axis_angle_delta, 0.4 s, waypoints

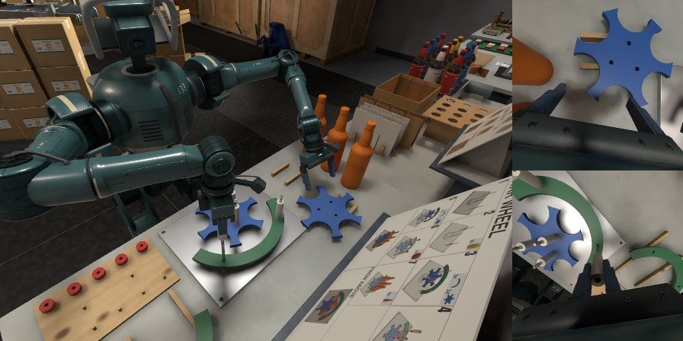R 454 -110 202, 0 0 -100, 82 -57 0, 20. L 490 341 63, 41 -4 -91, -26 -96 -7, 110. Base. Camera 765 -373 724, -48 59 -65, 76 65 3

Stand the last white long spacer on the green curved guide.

right position: 0.0 0.0 -1.4; gripper: 0.0
left position: 0.0 0.0 0.0
